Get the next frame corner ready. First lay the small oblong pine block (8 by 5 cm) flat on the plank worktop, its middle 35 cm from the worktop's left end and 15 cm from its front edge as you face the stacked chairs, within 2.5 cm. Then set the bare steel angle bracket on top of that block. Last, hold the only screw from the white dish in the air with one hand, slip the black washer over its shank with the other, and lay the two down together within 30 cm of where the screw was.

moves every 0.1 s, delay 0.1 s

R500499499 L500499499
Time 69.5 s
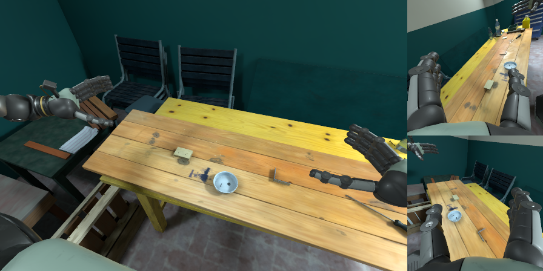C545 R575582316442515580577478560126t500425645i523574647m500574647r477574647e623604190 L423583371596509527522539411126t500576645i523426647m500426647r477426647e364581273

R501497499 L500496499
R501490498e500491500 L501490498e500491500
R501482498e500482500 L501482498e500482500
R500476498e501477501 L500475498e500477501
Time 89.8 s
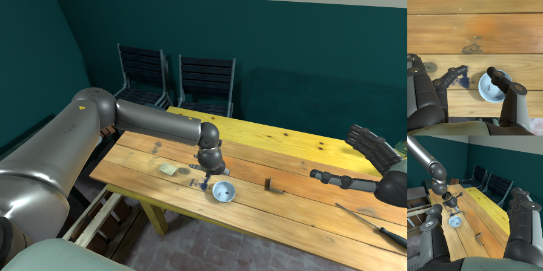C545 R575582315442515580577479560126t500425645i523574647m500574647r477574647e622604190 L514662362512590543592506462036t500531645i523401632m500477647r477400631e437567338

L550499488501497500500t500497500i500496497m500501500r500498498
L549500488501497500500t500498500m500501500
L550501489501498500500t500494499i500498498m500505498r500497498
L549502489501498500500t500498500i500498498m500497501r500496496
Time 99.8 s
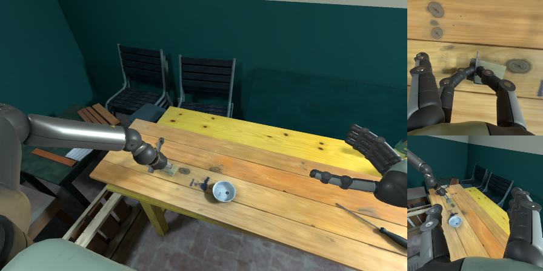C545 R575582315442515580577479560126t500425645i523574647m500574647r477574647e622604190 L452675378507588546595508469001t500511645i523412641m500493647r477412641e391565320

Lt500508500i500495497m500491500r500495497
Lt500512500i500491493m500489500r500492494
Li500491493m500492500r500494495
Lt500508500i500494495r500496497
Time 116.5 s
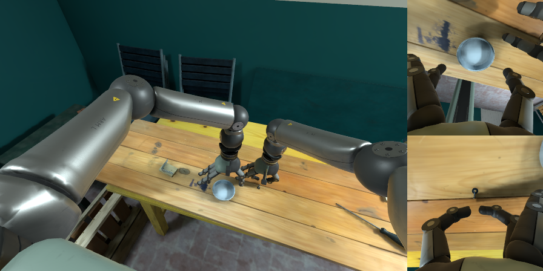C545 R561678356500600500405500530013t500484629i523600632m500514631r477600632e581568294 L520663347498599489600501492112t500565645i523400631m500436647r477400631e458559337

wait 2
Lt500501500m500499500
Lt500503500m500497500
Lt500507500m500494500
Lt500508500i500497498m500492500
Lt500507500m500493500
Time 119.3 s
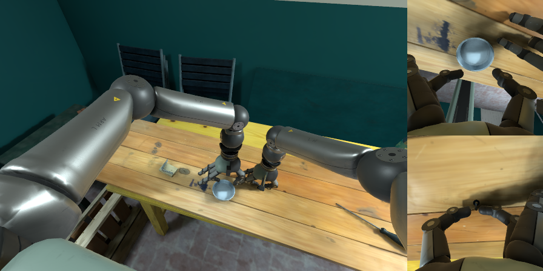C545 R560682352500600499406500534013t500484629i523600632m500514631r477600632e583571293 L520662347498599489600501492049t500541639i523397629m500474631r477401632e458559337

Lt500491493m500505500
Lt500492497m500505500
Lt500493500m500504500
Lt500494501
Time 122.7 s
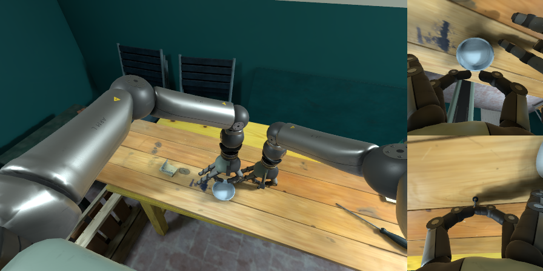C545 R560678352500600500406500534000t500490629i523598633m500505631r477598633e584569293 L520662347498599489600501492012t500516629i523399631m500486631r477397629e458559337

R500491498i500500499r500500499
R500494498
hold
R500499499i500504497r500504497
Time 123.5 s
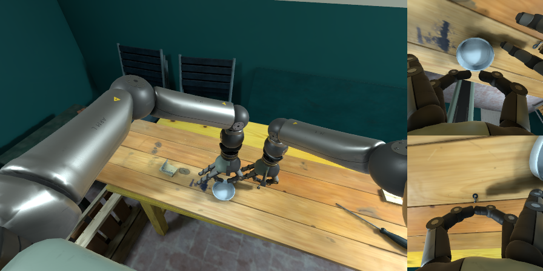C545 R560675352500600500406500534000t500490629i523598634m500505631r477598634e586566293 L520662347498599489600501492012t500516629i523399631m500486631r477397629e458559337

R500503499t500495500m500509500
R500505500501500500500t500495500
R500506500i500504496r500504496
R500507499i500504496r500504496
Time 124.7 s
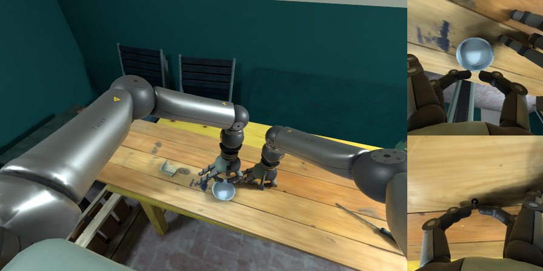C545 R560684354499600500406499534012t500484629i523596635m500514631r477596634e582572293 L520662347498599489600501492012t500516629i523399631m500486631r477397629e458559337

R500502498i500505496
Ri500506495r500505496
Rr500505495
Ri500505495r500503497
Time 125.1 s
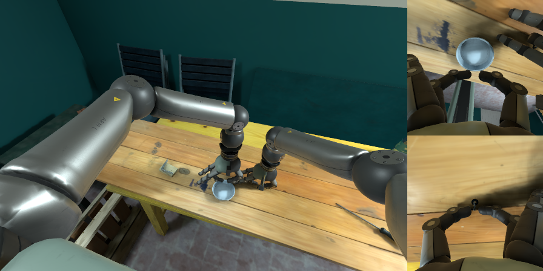C545 R560684354499600500406499534012t500484629i523601631m500514631r477601631e582573293 L520663348498599489600501492012t500516629i523399631m500486631r477397629e458559337

R500500498500500499500i500502498
R500501498m500501500r500503497
R500502498i500502498
Rr500502498
Rt500500501
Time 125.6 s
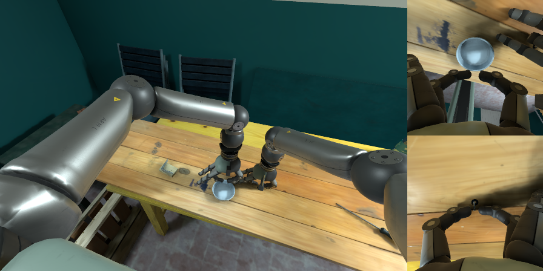C545 R560684354500600501406500534012t500484628i523601630m500514630r477601631e581573294 L520662348498599489600501492012t500516629i523399631m500486631r477397629e458559337

Rm500501501
Rr500503498
hold
R499501498r500503497
R499500498t500501501i500501499m500499501r500501499
Rt500504501m500496501
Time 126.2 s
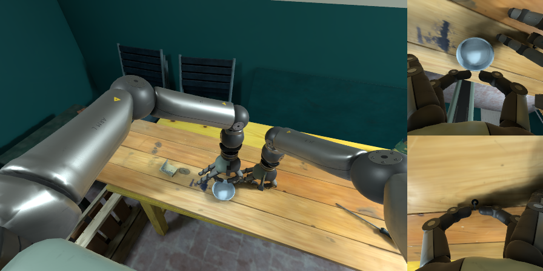C545 R560684354500600500406500534012t500485628i523601630m500514630r477603629e581573294 L520663348498599489600501492012t500516629i523399631m500486631r477397629e458559337

hold
Rt500504500m500495500
Rt500504500m500495500
Rt500504500m500495500
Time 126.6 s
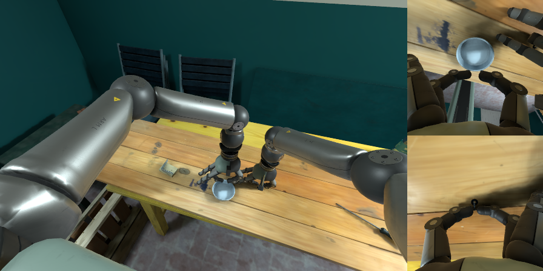C545 R560684354500600500406500534005t500488629i523601631m500510631r477603629e581573293 L520662347498599489600501492012t500516629i523399631m500486631r477397629e458559337

Rt500499500m500499500r500499501
Rt500499499i500500499m500499499r500497503
Ri500499501r500495504
Rt500501499i500499501m500498499
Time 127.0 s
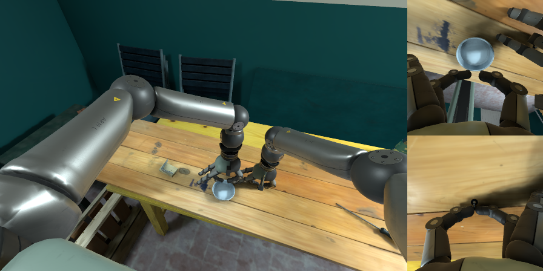C545 R560684354500600500406500534002t500488628i523600632m500508630r477602630e581573293 L520662347498599489600501492012t500516629i523399631m500486631r477397629e458559337

Rt500501500i500499501
R501499498r500496503
R501497498
R500494498
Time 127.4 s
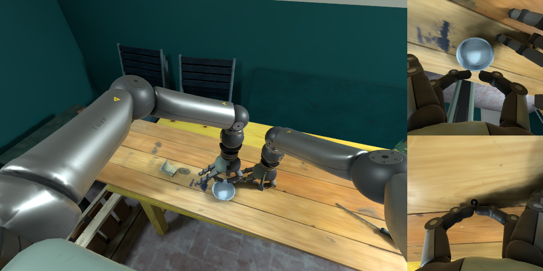C545 R560684354500600500406500534002t500488629i523600632m500508630r477599632e582573293 L520662347498599489600501492012t500516629i523399631m500486631r477397629e458559337

R500491498i500499501r500497503
R500488499e499490502
R500486499e500489502
R500487498r500501499
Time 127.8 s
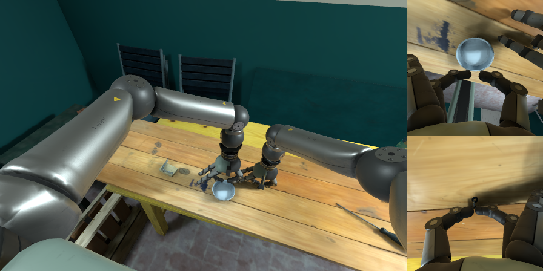C545 R560681354500600500406500534001t500489629i523599633m500507630r477596635e583570293 L520662347498599489600501492012t500516629i523399631m500486631r477397629e458559337

R500490498r500502498
hold
R500498499r500499500
Rr500498501
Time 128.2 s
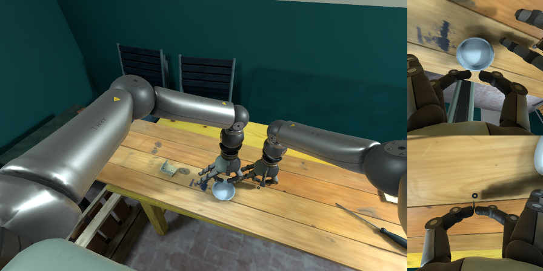C545 R560677353500600500406500534001t500489629i523599633m500507630r477597634e584567294 L520662347498599489600501492012t500516629i523399631m500486631r477397629e458559337

hold
hold
R500498497499502500500
R501497495498504501500m500499500
R503496493497507502500
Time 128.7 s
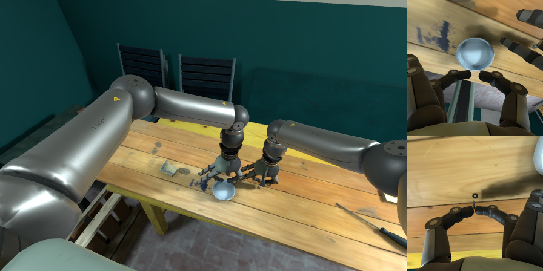C545 R560676353500600499407500536001t500489629i523599633m500507630r477595635e584567293 L520662347498599489600501492012t500516629i523399631m500486631r477397629e458559337

R505495491495510503500
R505494489493513504500t500501499
R506493487492515504500
R506492486492515505500
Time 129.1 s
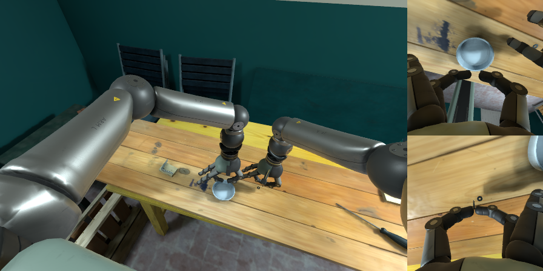C545 R562675349494599492414499550001t500489629i523599633m500507630r477595635e585567293 L520662347498599489600501492012t500516629i523399631m500486631r477397629e458559337

R506492486493515506500
R506493486493515506500t500501500
R507493486493515506500
R506493486493515506500
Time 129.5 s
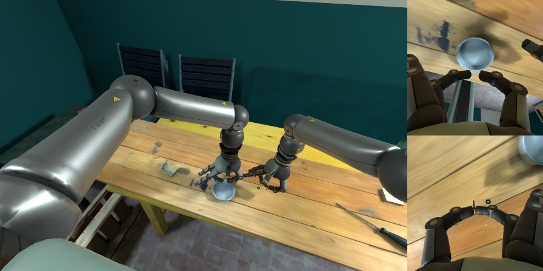C545 R564672344483597483427499569001t500489629i523599633m500507630r477595635e590568291 L520662347498599489600501492012t500516629i523399631m500486631r477397629e458559337

R506493486494515507500e514501494
R506493486494515507500m500498499e517498490
R506492486495515507500e519500490 L500500499
R506493485495515508500e521504484 L503500499500498500500
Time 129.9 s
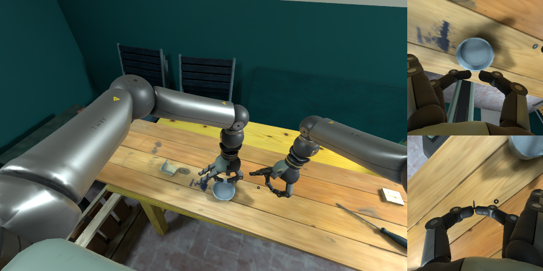C545 R567668338467592480448500585001t500489629i523599633m500507630r477595635e601568285 L520662347498599489600501492012t500516629i523399631m500486631r477397629e458559337

R507493485496515509500 L507501499500496500500
R507494485496515508500 L513503499501492500500
R506493486497515508500 L519504500502488500500
R506494485497515509500 L524506500503485500500
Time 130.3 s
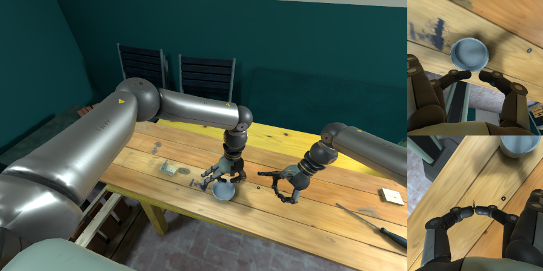C545 R570665332452586485469499595001t500489629i523599633m500507630r477595635e613571275 L526664348499599490600501503012t500515629i523399631m500486631r477397629e462561336

R506494485498515509500 L527507501503484500500
R506493485498515509500 L528507501503483500500
R506493485498515509500 L528507501503482500500
R505493485499515510500 L528507501503482500500
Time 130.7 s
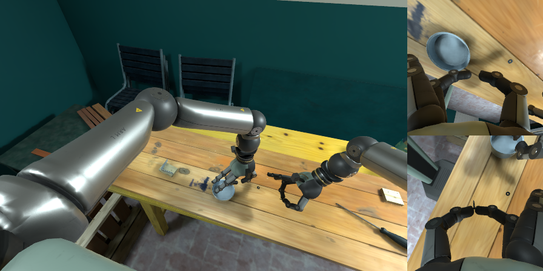C545 R572663326439579495491500600001t500489629i523599633m500507630r477595635e623576261 L538667349501600494596501529012t500515629i523399631m500486631r477397629e473566332

R505493486500515510500 L527506501503483501500
R506493486501515509500 L527507500503483501500
R505494485501515509500 L527507500503483501500
R505494485501515509500 L524509500502485501500
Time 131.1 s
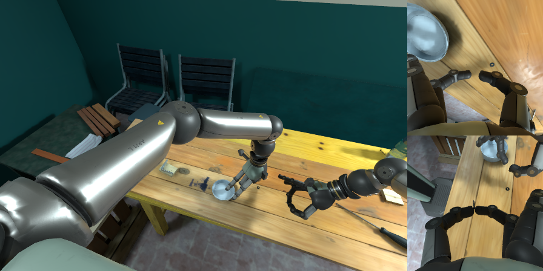C545 R574660321429569510514499599001t500489629i523599633m500507630r477595635e632580243 L550671349500600498585501553012t500515629i523399631m500486631r477397629e487570325

R505493485502515509500 L521510501502487501500
R505493485503516509500 L514512500502490500500
R504494486503515508500 L508512499501494500500
R503494487503514508500 L502511500
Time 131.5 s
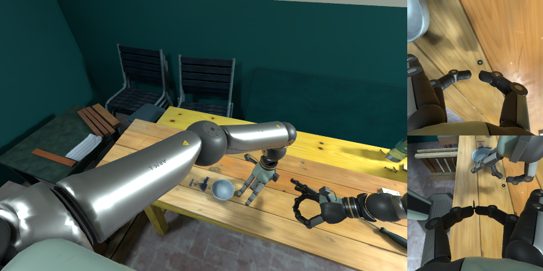C545 R576658316425560527534499594001t500489629i523599633m500507630r477595635e635581228 L557675350499600499576501564012t500515629i523399631m500486631r477397629e497574316

R503495489503511507500 L500506499
R502496491502508505500
R501497495501505503500
hold
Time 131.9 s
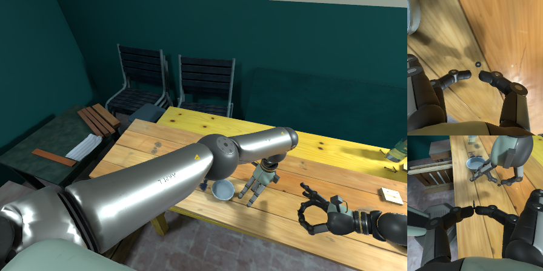C545 R578655312425553540547500588001t500489629i523599633m500507630r477595635e637581215 L558678351499600500576501565012t500516629i523399631m500486631r477397629e503578310

R499499499500501500500
L497499498
hold
hold
hold
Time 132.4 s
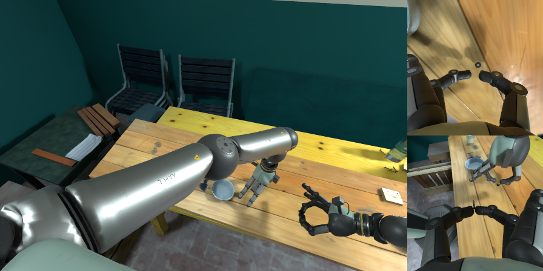C545 R578655312426552542549500587001t500489629i523599633m500507630r477595635e637580213 L558678351499600500576501565012t500516629i523399631m500486631r477397629e503578310

R498499500
R497500500
hold
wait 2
L496503500e503502496
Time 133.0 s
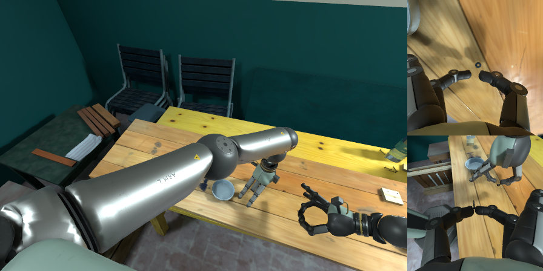C545 R578656312425552542549500587001t500489629i523599633m500507630r477595635e637580214 L558678351499600500576501565012t500516629i523399631m500486631r477397629e503578310

L497506503e507504491
L500507504501500499500e506503493
L499507503e501500499
L496507500500500500500e499498501
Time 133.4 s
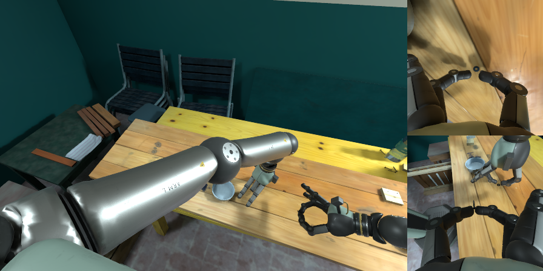C545 R578656312425552542549500587001t500489629i523599633m500507630r477595635e637580214 L559681353500600500576500565012t500515629i523399631m500486631r477397629e504578309

L495504499e500499501
L497501498e500501499
L497501498e501503498
Lt500501500
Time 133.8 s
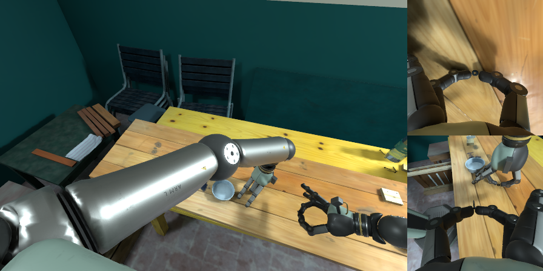C545 R578656312425552542549500587001t500489629i523599633m500507630r477595635e637581214 L558683353500600500576500565012t500515629i523399631m500486630r477397629e504577310

hold
Lt500499500m500502500
Lt500496501m500505501
hold
Lt500496501m500505501
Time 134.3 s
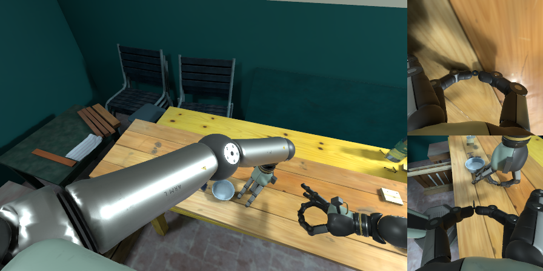C545 R578656312426552542549500587001t500489629i523599633m500507630r477595635e637581214 L558683353500600500576500565008t500514628i523399631m500488630r477397629e504577310

Lt500501500m500501499
Lt500499498i500500499m500504497r500503502
R499499500 Lt500498498i500504503m500505497r500506505
Li500506505r500506505
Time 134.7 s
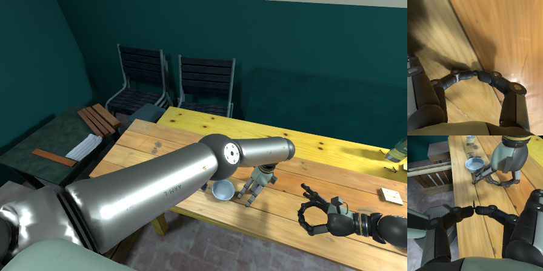C545 R578656312425552541549500587001t500489629i523599633m500507630r477595635e637581214 L558683353500600500576500565007t500513628i523401632m500489630r477400631e504577310

Li500506504r500506505
L498499498i500505504r500506505
L498497499t500497499i500505504r500506505
L499494499i500504503r500507505
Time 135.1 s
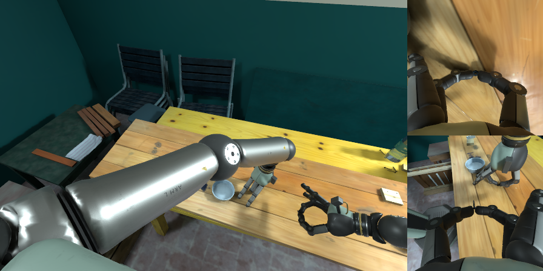C545 R578656312426552542549500587001t500489629i523599633m500507630r477595635e637581214 L558682353499600499576501565006t500514629i523405636m500489630r477405635e504577310

L499491499
L498486499
L498482499m500505497r500504503
L498484499
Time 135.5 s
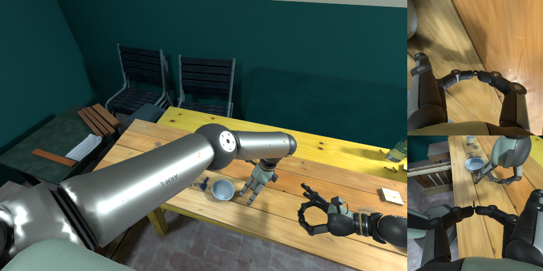C545 R578656312425552541549500587001t500489629i523599633m500507630r477595635e637580214 L558678353500600500576500565006t500513629i523410640m500489630r477411639e502573313

L498488499
Li500498499r500499499
L498497499m500505498r500497498
hold
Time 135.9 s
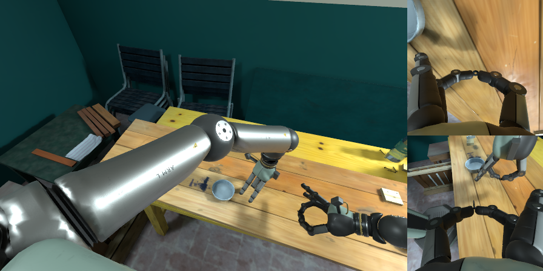C545 R578656312425552542549500587001t500489629i523599633m500507630r477595635e637580214 L558675353500600500576500565006t500513629i523410639m500489630r477412640e501569315

Lr500500499
Lr500500499
Lr500501501
L497499499r500505503
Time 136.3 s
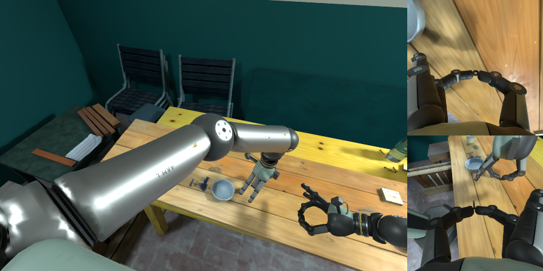C545 R578656312426552542549500587001t500489629i523599633m500507630r477595635e637580214 L558675353500600500576500565006t500514629i523409639m500490631r477411640e501569316

hold
L497498499r500501500
Lr500501500
hold
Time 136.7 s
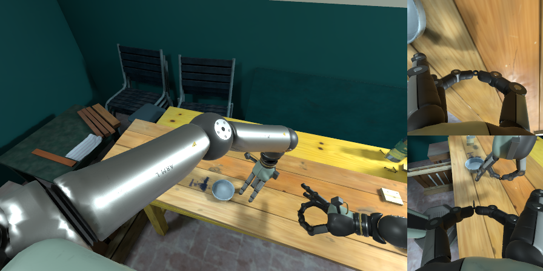C545 R578656312426552542549500587001t500489629i523599633m500507630r477595635e637580214 L558674353500600500576500565006t500514629i523409639m500490631r477415642e500568316

Lr500503501
R496499501 L496498497499499499500
R491499503 L494495496498498498500
R483499508 L490490495496497496500
R473499514 L486484492494495494500
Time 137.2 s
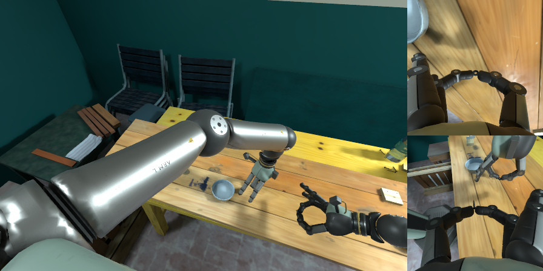C545 R576656313425552542549500587001t500489629i523599633m500507630r477595635e637581214 L557674352501600498575500566006t500514629i523409639m500490631r477418643e497567319

R465499519 L483478490491494491500e454489530
R459499521 L481474488490493489500e446492530
R458499522 L479472487489492488500
R461499520 L480473486489492488500
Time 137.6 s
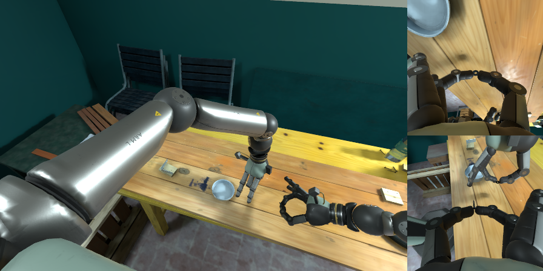C545 R562656321425552541549500587001t500489629i523599633m500507630r477595635e634587222 L551665348514598488569499573006t500514629i523409639m500490631r477418643e478561331

R467499517 L480473486489492488500
R473499513 L479473485489492488500
R480499509e493506515 L479474486490492487500
R488499505e496502511 L481476486491492487500
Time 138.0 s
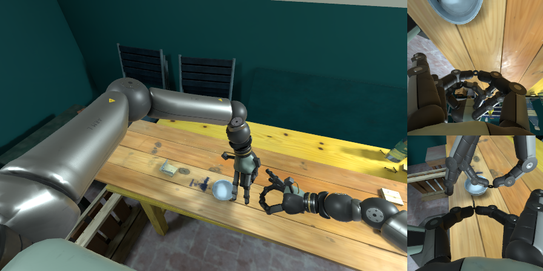C545 R548656328425552541549500587001t500489629i523599633m500507630r477595635e630594231 L543654341533591476559500581006t500514629i523409639m500490631r477418643e451561338

R494499503 L485480487492493489500
L492488487494495491500
R500500499 L500496489496496494500
L506504490498498497500
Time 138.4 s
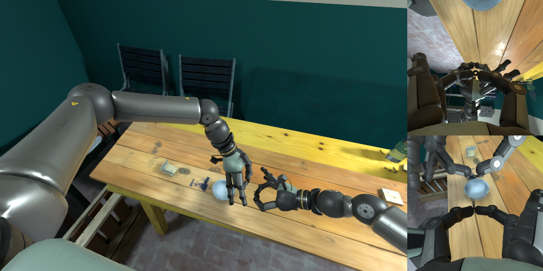C545 R546656330426552542549500587001t500489629i523599633m500507630r477595635e629594234 L538645336551581470551500586006t500514629i523409639m500490631r477418643e432564337

L509506493
L507505495
L503503497
L500501498
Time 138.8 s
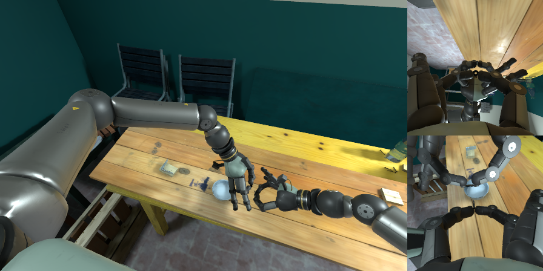C545 R545656330426552542549500587001t500489629i523599633m500507630r477595635e629594234 L541648333553579470549500587006t500514629i523409639m500490631r477418643e432567337

hold
hold
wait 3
R500499499 L500499500
L501499500
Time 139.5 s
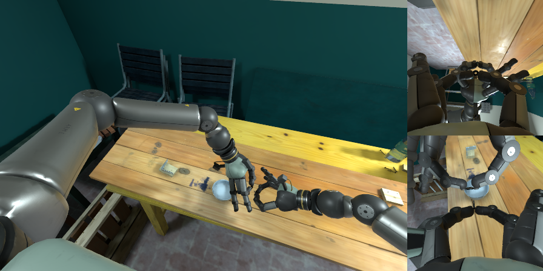C545 R546656330426552542549500587001t500489629i523599633m500507630r477595635e629594234 L541648333553579470549500587006t500514629i523409639m500490631r477418643e432568337

hold
hold
hold
L500501499
L501503499
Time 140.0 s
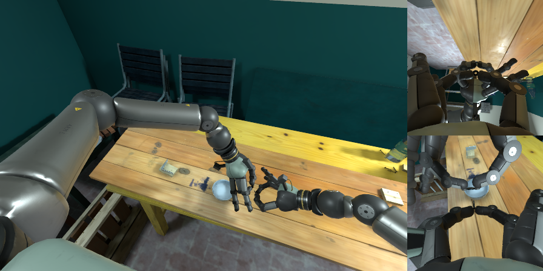C545 R546656330426552542549500587001t500489629i523599633m500507630r477595635e629594234 L542648333553579470549500587006t500514629i523409639m500490631r477418643e433568337

L503505499
L504507499
L504507498
L503505498
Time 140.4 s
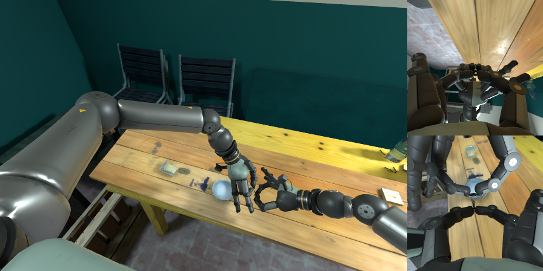C545 R546656330426552542549500587001t500489629i523599633m500507630r477595635e629594234 L543651332553579470549500587006t500514629i523409639m500490631r477418643e435569337

L502503498
L501503497
L501503497
L502502498
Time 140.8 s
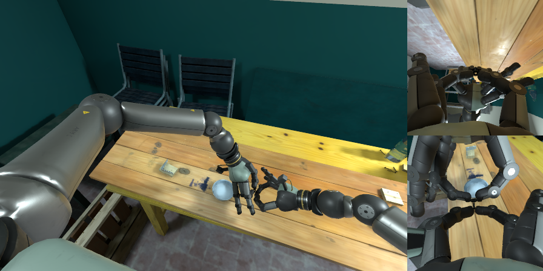C545 R546656330426552542549500587001t500489629i523599633m500507630r477595635e629594234 L544653332553579470549500587006t500514629i523409639m500490631r477418643e436570337

L501501499
L500501499
hold
hold
